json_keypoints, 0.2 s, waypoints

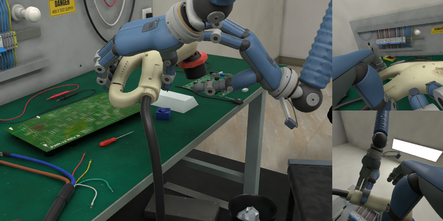R 752 -80 288, 87 48 -10, -1 22 98, 130, tips 27 -3 198, 37 153 200, 7 153 200, -22 154 194. L 848 43 262, 37 -27 -89, -83 -52 -19, 114, tips 23 -6 198, 36 -145 200, 7 -147 199, -22 -144 193. Camera 139 795 600, 59 -71 -39, -77 -63 -2
{"right": {"points": [647.7, -137.7, 300.1, 752.4, -96.2, 214.3, 751.6, -63.3, 361.1], "thumb": [26.6, -3.4, 197.7], "index": [37.0, 152.8, 199.8], "middle": [7.1, 153.2, 199.5], "ring": [-22.0, 153.9, 193.7]}, "left": {"points": [803.6, 75.8, 368.3, 792.3, 8.8, 248.8, 904.2, 78.2, 274.6], "thumb": [23.3, -6.0, 197.9], "index": [36.4, -145.0, 199.6], "middle": [6.7, -147.1, 199.2], "ring": [-22.4, -144.5, 193.3]}}

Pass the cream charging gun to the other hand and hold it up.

{"right": {"points": [656.2, -132.5, 299.7, 760.9, -90.3, 216.9, 760.0, -58.7, 357.9], "thumb": [26.6, 2.6, 197.7], "index": [37.0, 147.8, 199.8], "middle": [7.1, 148.2, 199.5], "ring": [-22.0, 148.9, 193.7]}, "left": {"points": [803.9, 79.6, 376.4, 795.3, 15.2, 259.2, 895.6, 76.7, 278.7], "thumb": [27.9, -45.3, 195.2], "index": [36.8, -126.6, 199.9], "middle": [7.3, -136.9, 198.5], "ring": [-21.8, -139.9, 193.5]}}
